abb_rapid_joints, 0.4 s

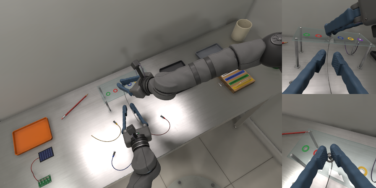R joints 85 4 -108 83 -164 50 66, 659 185 126, 67 47 -57, 57 -82 0, 7. L joints -2 36 -32 124 -21 -49 -104, 552 198 97, 98 -11 -17, -11 -99 0, 14. Camera 201 249 783, 49 -16 -86, -39 -92 -6
T_ROB_R: MoveAbsJ [85.2,3.9,-107.7,82.7,-164.3,50.2,66.4], vmax, fine, tool0;
T_ROB_R: g_MoveTo 7.1;
T_ROB_L: MoveAbsJ [-1.6,36.3,-31.9,124.0,-20.8,-49.3,-103.6], vmax, fine, tool0;
T_ROB_L: g_MoveTo 14.0;

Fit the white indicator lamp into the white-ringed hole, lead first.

T_ROB_R: MoveAbsJ [86.2,3.3,-110.0,82.4,-164.4,49.0,69.4], vmax, fine, tool0;
T_ROB_R: g_MoveTo 22.0;
